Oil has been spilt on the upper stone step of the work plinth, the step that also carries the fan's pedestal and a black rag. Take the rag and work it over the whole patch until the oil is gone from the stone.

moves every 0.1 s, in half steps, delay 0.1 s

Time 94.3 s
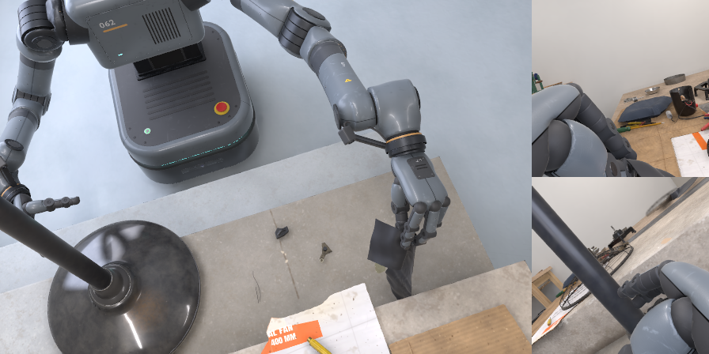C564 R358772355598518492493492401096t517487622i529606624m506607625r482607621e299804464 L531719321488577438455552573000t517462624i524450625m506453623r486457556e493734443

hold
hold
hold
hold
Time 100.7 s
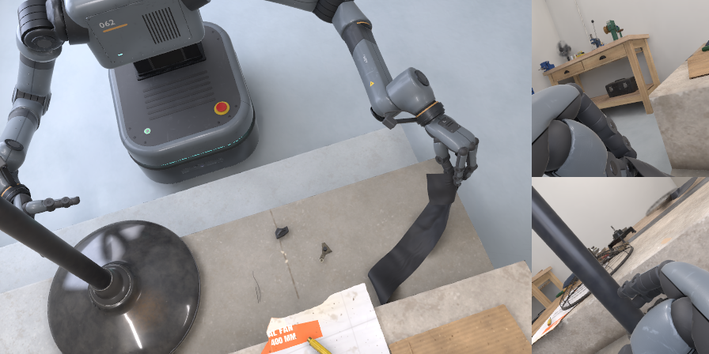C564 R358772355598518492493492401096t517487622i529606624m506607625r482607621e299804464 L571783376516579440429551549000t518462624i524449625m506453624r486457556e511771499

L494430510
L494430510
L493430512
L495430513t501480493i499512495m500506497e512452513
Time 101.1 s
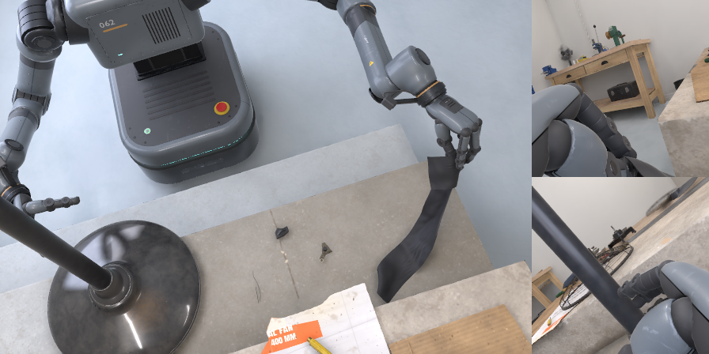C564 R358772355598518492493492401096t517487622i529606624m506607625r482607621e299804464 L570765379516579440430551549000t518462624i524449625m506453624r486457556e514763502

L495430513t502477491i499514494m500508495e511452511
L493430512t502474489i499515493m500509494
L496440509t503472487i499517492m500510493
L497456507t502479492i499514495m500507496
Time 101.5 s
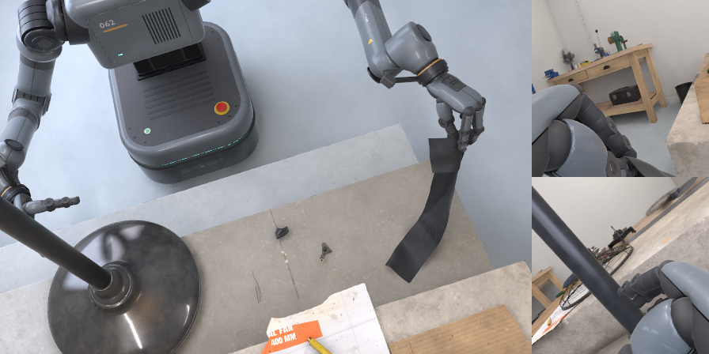C564 R358772355598518492493492401096t517487622i529606624m506607625r482607621e299804464 L568750382516579440429551549000t517461624i524449625m506453624r486457556e516754504

L499476504502500501500t501484495i499512496m500505498
L499492502
Lt501484494
Lm500505497
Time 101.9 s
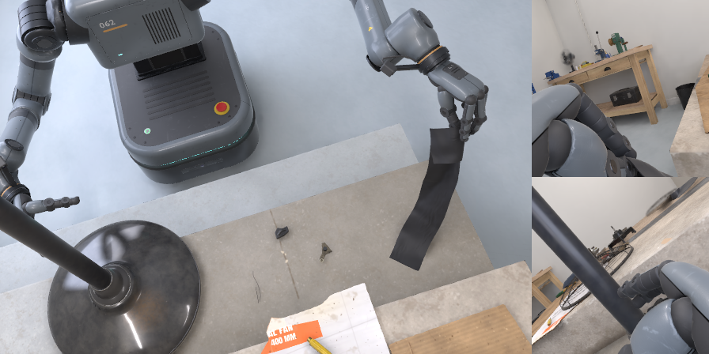C564 R358772355598518492493492401096t517487622i529606624m506607625r482607621e299804464 L568744383515579441429551550000t518461624i524449625m506453624r486457556e516750505

hold
hold
hold
hold
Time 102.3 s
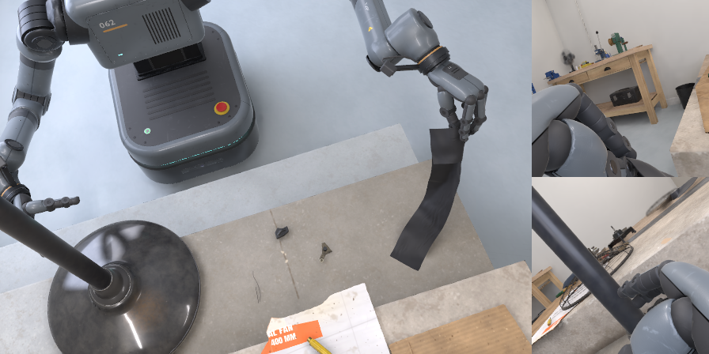C564 R358772355598518492493492401096t517487622i529606624m506607625r482607621e299804464 L568744383515579441429551550000t518461624i524449625m506454624r486457556e516750505

hold
hold
hold
hold
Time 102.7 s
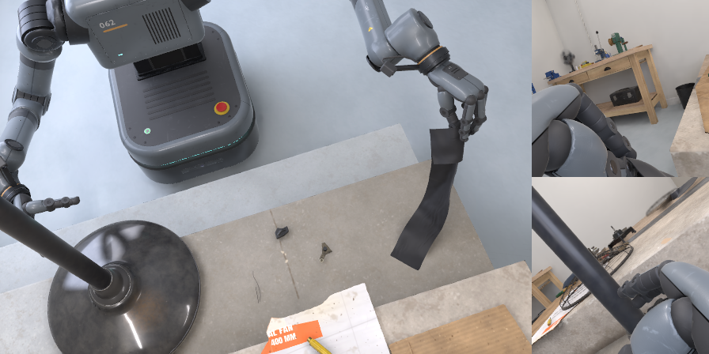C564 R358772355598518492493492401096t517487622i529606624m506607625r482607621e299804464 L568744383515579441429551550000t518461624i524449625m506454624r486457556e516750505

hold
hold
hold
hold
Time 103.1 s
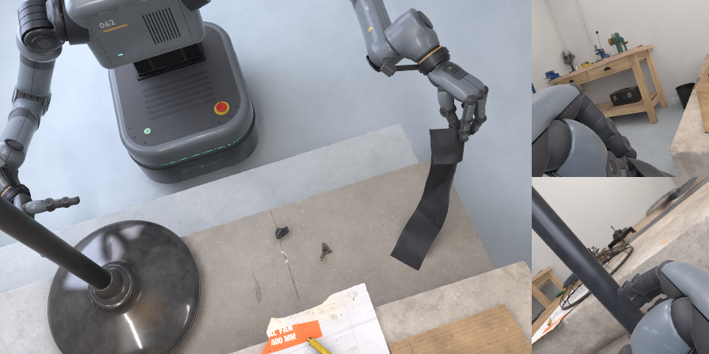C564 R358772355598518492493492401096t517487622i529606624m506607625r482607621e299804464 L568744383515579441429551550000t518461624i524449625m506454624r486457556e516750505

hold
hold
hold
hold
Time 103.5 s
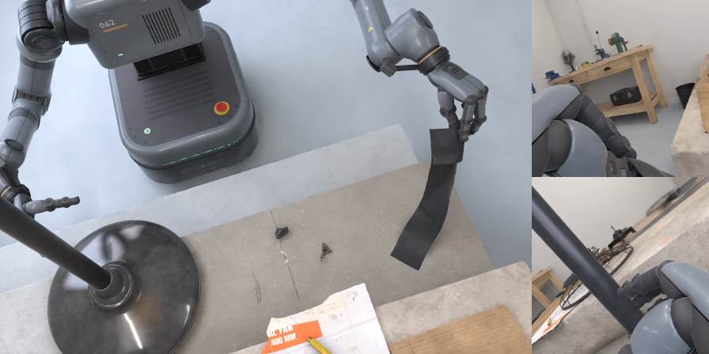C564 R358772355598518492493492401096t517487622i529606624m506607625r482607621e299804464 L568744383515579441429551550000t518461624i524449625m506454624r486457556e516750505

hold
hold
hold
hold
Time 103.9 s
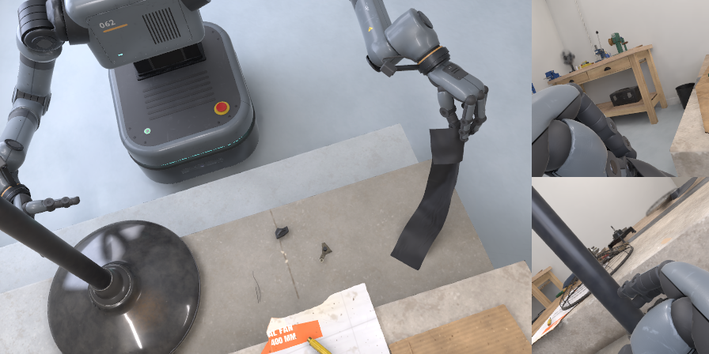C564 R358772355598518492493492401096t517487622i529606624m506607625r482607621e299804464 L568744383515579441429551550000t518461624i524449625m506454624r486457556e516750505

hold
hold
hold
hold
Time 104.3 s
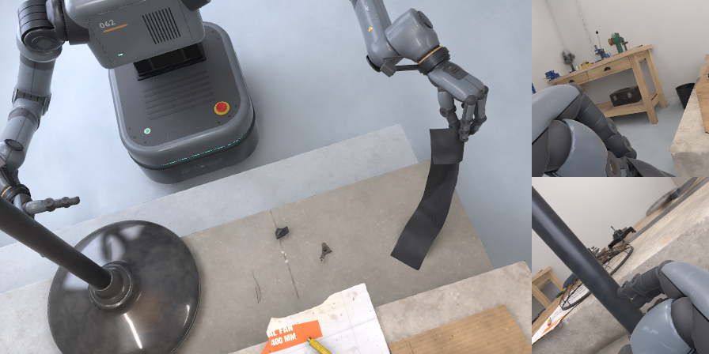C564 R358772355598518492493492401096t517487622i529606624m506607625r482607621e299804464 L568744383515579441429551550000t518461624i524449625m506454624r486457556e516750505

hold
hold
hold
hold
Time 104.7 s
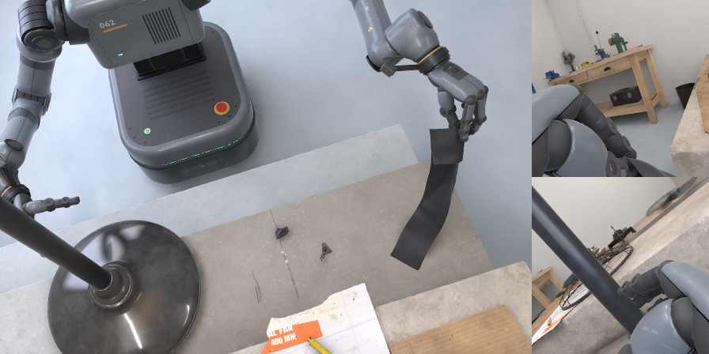C564 R358772355598518492493492401096t517487622i529606624m506607625r482607621e299804464 L568744383515579441429551550000t518461624i524449625m506454624r486457556e516750505

hold
hold
L495516502502508501500
L487536506504516501500
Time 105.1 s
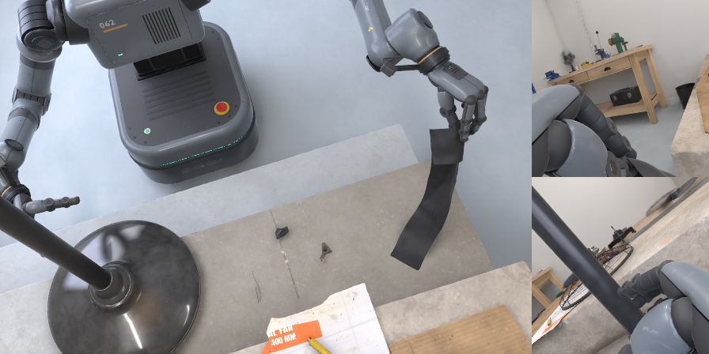C564 R358772355598518492493492401096t517487622i529606624m506607625r482607621e299804464 L568744383515579441429551550000t518461624i524449625m506454624r486457556e516750505

L480558507505524504500
L475572510505532504500
L472580511507536505500
L470580510507536505500t501480492i499513495m500506496
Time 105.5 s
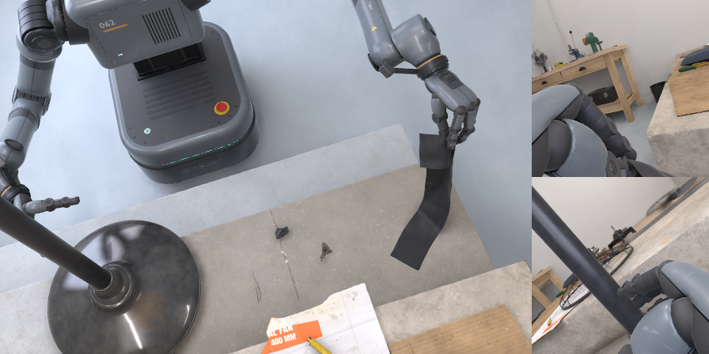C564 R358772355598518492493492401096t517487622i529606624m506607625r482607621e299804464 L564756384504581442438548563000t518461624i524449625m506454624r486457556e516751510

L470580506507534505500t502477491i499514494m500508495
L471582504507534503500t502474489i499516493m500509494
L468582500507532503500t503472487i499517492m500510493
L465582497508530501500t504469485i498519491m500512492
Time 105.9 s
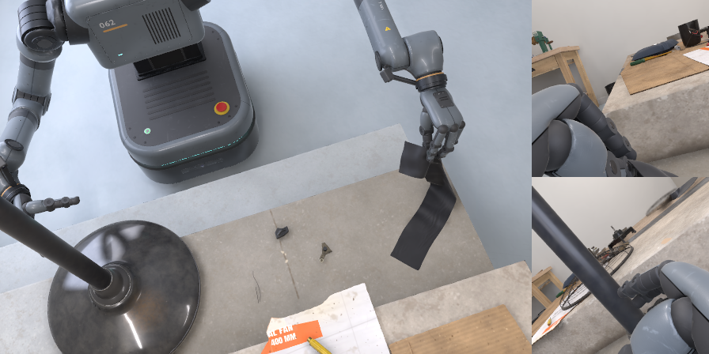C564 R358772355598518492493492401096t517487622i529606624m506607625r482607621e299804464 L557774386487584447456543579000t517461624i524449625m506454624r486457556e515752512

L465582497506528500500t503470486i499518492m500511493
L467576496506528500500t502478491i499515494m500508496
L475562497506522500500t501484494i499512495m500505497
L482542497504516500500t501483494i499513495m500506497
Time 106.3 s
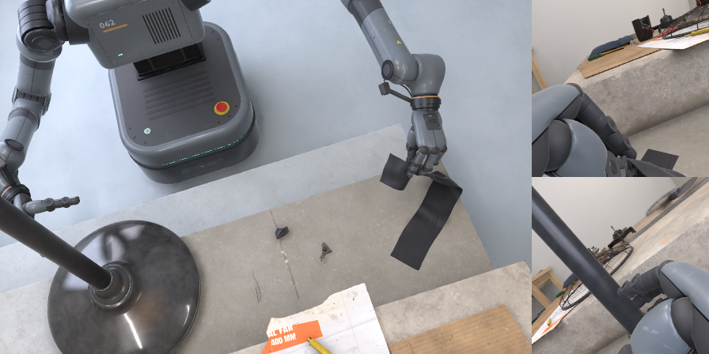C564 R358772355598518492493492401096t517487622i529606624m506607625r482607621e299804464 L549792386475586456474538589000t517460624i524448625m506454624r486457556e514763507

L489522500t501484494i499512495m500505497
L496508500500504500500
hold
hold
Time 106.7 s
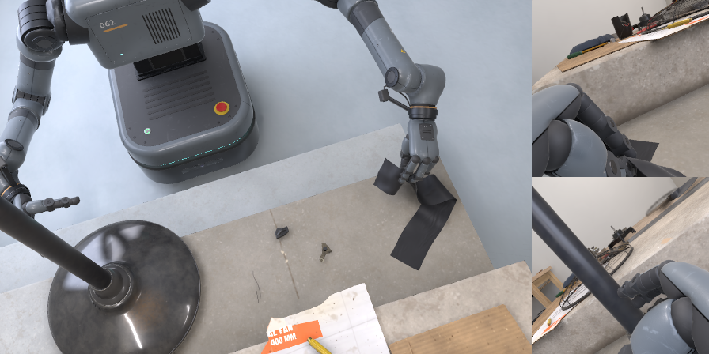C564 R358772355598518492493492401096t517487622i529606624m506607625r482607621e299804464 L546798385472587459480537591000t517461624i524448625m506453624r486457556e513766505

hold
hold
L502498501
hold
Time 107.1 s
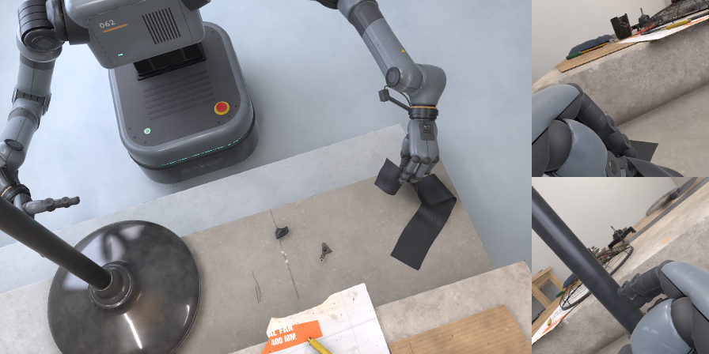C564 R358772355598518492493492401096t517487622i529606624m506607625r482607621e299804464 L546798385472587459481537591000t517461624i524448625m506453624r486457556e513766505

L502498501
hold
hold
hold
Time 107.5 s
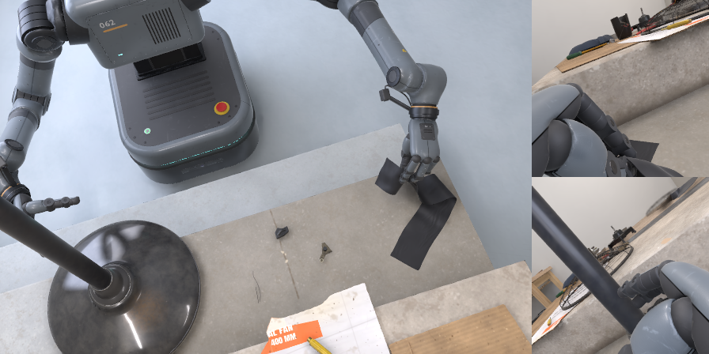C564 R358772355598518492493492401096t517487622i529606624m506607625r482607621e299804464 L546798385472587459481537591000t518461624i524448625m506453624r486457556e513766505

hold
hold
hold
hold
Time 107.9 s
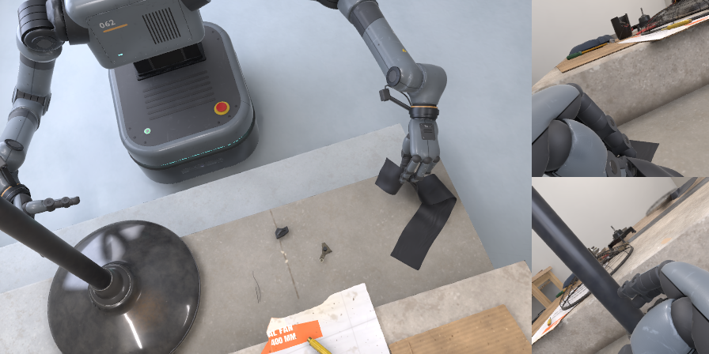C564 R358772355598518492493492401096t517487622i529606624m506607625r482607621e299804464 L546797385472587459481537591000t518461624i524448625m506453624r486457556e513766505

hold
hold
hold
hold
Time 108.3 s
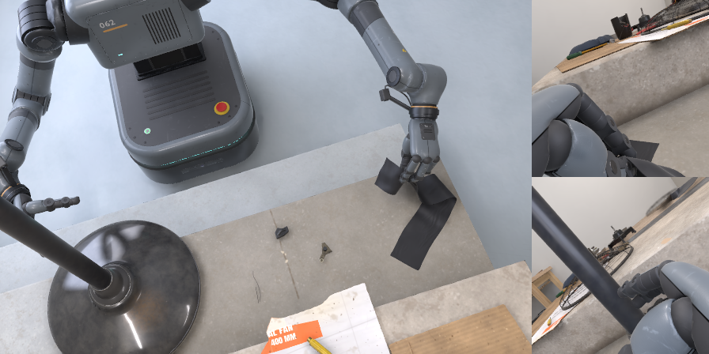C564 R358772355598518492493492401096t517487622i529606624m506607625r482607621e299804464 L546797385472587459481537591000t518460624i524448625m506453624r486457556e513766505

hold
hold
hold
hold
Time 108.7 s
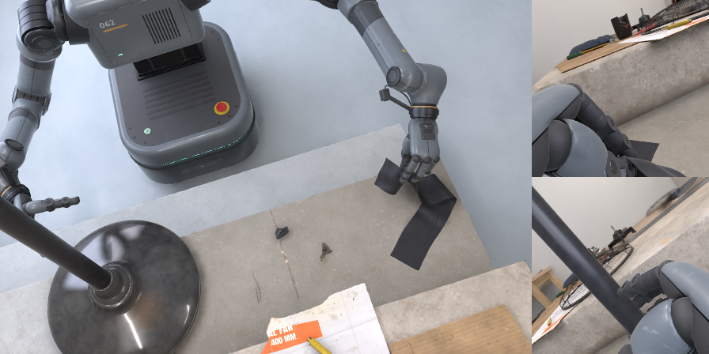C564 R358772355598518492493492401096t517487622i529606624m506607625r482607621e299804464 L546797385472587459481537591000t518460624i524448625m506453624r486457556e513766505

hold
hold
hold
hold
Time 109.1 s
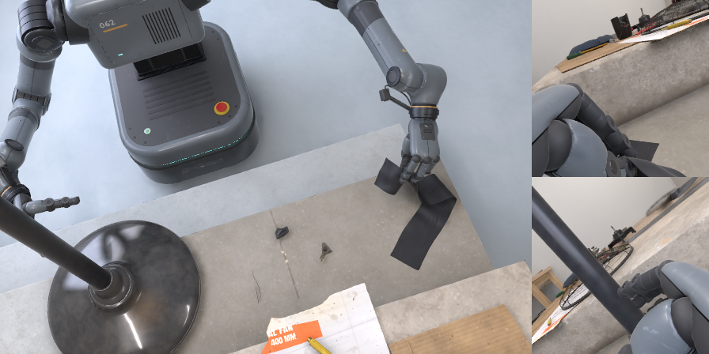C564 R358772355598518492493492401096t517487622i529606624m506607625r482607621e299804464 L546797385472587459481537591000t518460624i524448625m506453624r486457556e513766505

hold
L498502499
L491514496
L481530495
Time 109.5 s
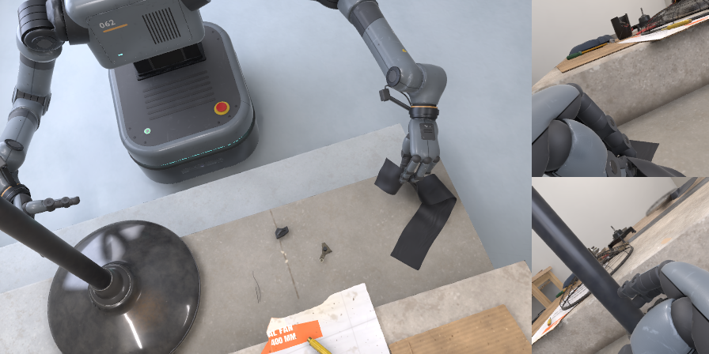C564 R358772355598518492493492401096t517487622i529606624m506607625r482607621e299804464 L546798385472587459481537591000t518460624i524448625m506453624r486457556e513766505

L471546491e494512504
L464556488
L466556489t501483493i499513495m500506496
L469552490t502480492i499514494m500508496
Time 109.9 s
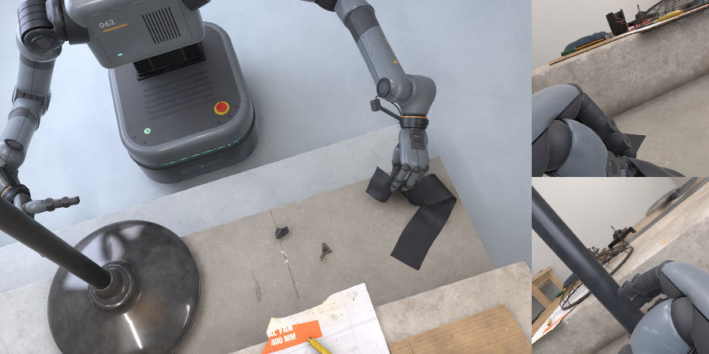C564 R358772355598518492493492401096t517487622i529606624m506607625r482607621e299804464 L540807383472587459481537591000t518461624i524448625m506453624r486457556e511769505

L478544491t501484494i499512495m500506497
L485536494
L494520500
Li499512496
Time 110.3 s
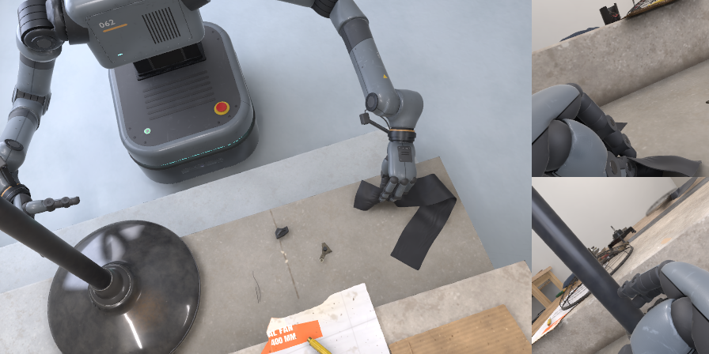C564 R358772355598518492493492401096t517487622i529606624m506607625r482607621e299804464 L535816382472587459481537591000t518461624i524448625m506453624r486457556e509774504

hold
hold
Lm500505497
hold
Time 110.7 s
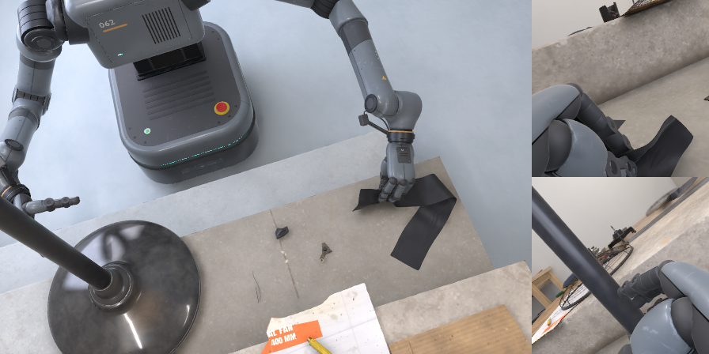C564 R358772355598518492493492401096t517487622i529606624m506607625r482607621e299804464 L535817382472587459481537591000t518461624i524449625m506453624r486457556e509774504

hold
hold
hold
hold
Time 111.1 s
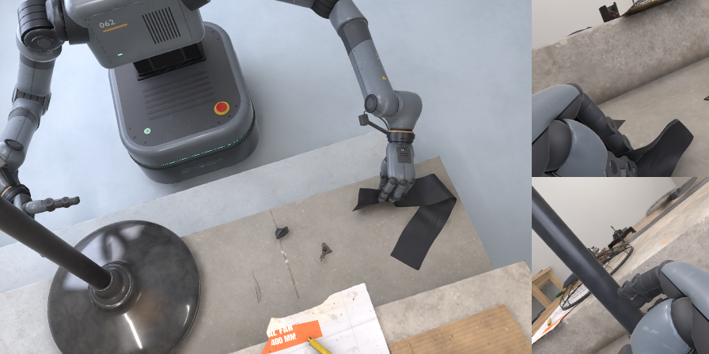C564 R358772355598518492493492401096t517487622i529606624m506607625r482607621e299804464 L535817382472587459481537591000t518461624i524448625m506453624r486457556e509774504

hold
hold
hold
Lt500492497i500504498m500497499r500501502
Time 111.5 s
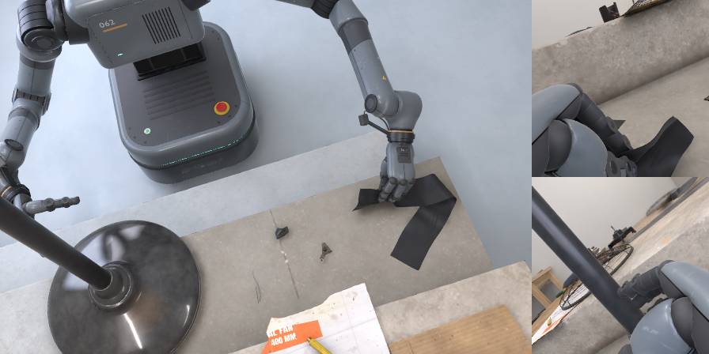C564 R358772355598518492493492401096t517487622i529606624m506607625r482607621e299804464 L535817382472587459481537591000t518461624i524448625m506453624r486457556e509774504

Lt499512500i502483502m500484501r500501505
Lt499529500i503469500m500466502r500504507
Lt499532500i503469499m500464501r500502508
Li502481498m500476500
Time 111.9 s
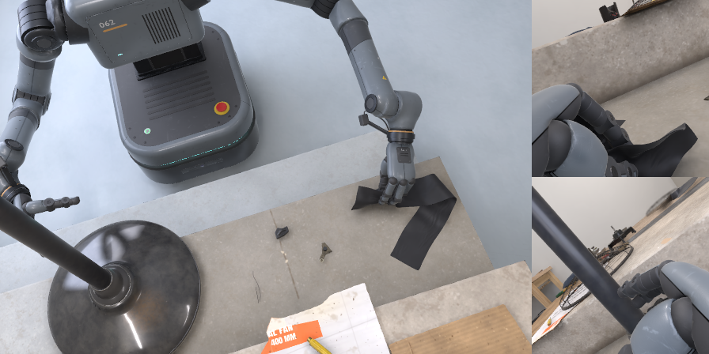C564 R358772355598518492493492401096t517487622i529606624m506607625r482607621e299804464 L535817382472587459481537591018t517470624i525434627m506438625r487459561e509774504

Li501492499m500490499
hold
Lr500500501
hold
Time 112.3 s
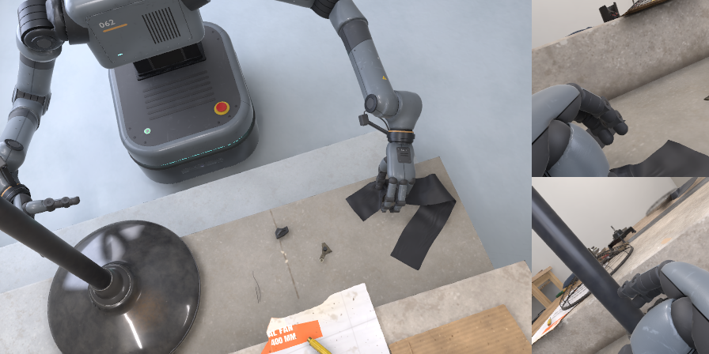C564 R358772355598518492493492401096t517487622i529606624m506607625r482607621e299804464 L535817382472587459481537591061t516492623i527415625m506414625r487460566e509774504

hold
hold
L500498500
L505486504
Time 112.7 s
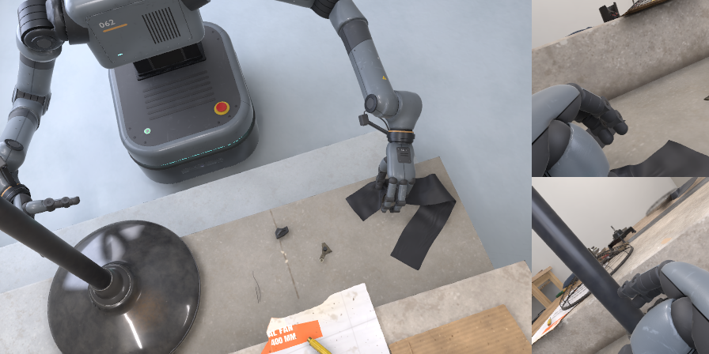C564 R358772355598518492493492401096t517487622i529606624m506607625r482607621e299804464 L535817382472587459481537591062t516493623i527415625m506414625r487460567e509774504

L510472512
L513460518
L516452521
L512446526500498500500
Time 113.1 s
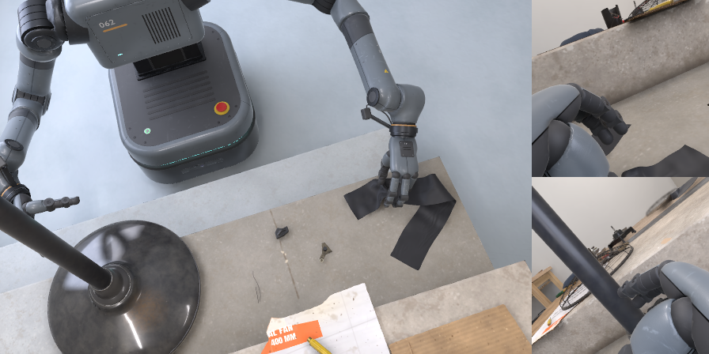C564 R358772355598518492493492401096t517487622i529606624m506607625r482607621e299804464 L536813384472587459481537591062t516493623i527415625m506414625r487460567e510772507

L507442533e511458538
L498436538495496496500
L488434543492494493500
L482434547492492493500
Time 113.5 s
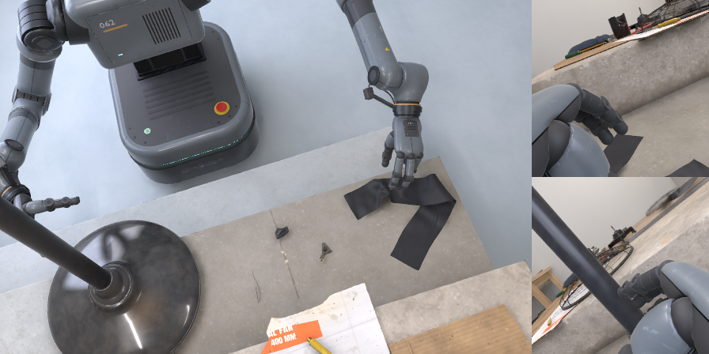C564 R358772355598518492493492401096t517487622i529606624m506607625r482607621e299805464 L539801390474587458480537590062t516493623i527414625m506414625r487460567e512764515

L480434546492492493500
L481444538493494495500
L485460528495496496500
L494478515
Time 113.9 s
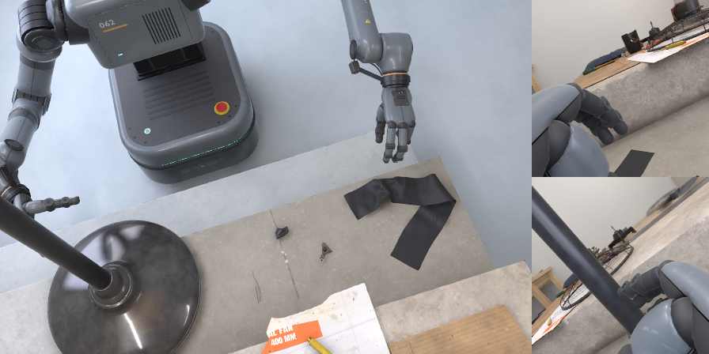C564 R358772355598518492493492401096t517487622i529606624m506607625r482607621e299804464 L535785400482585451476545586062t516493623i527414625m506414625r487460567e510755530

L498492506
hold
hold
hold
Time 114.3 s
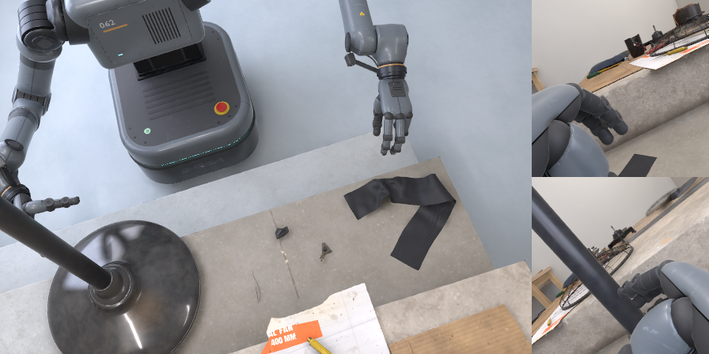C564 R358772355598518492493492401096t517487622i529606624m506607625r482607621e299804464 L534782402483585450476546586062t516493623i527414625m506414625r487460567e509755532

hold
hold
L500502500
hold
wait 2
